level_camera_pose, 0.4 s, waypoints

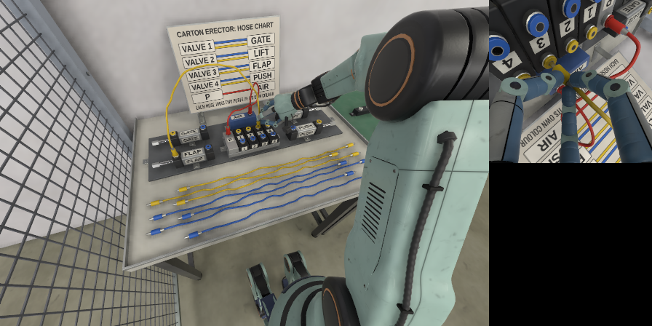R 63 441 553, -69 66 29, -59 -75 29, 9, tips 0 -17 147, 10 2 145, -10 3 145. Base. Head -17 53. Camera 553, 0 80 60, 100 0 0
R516610388431566529441425529009t500500500i500500500m500500500 B500500500 E500500

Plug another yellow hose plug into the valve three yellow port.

R516613388431566529441425529000i489499495m511498495
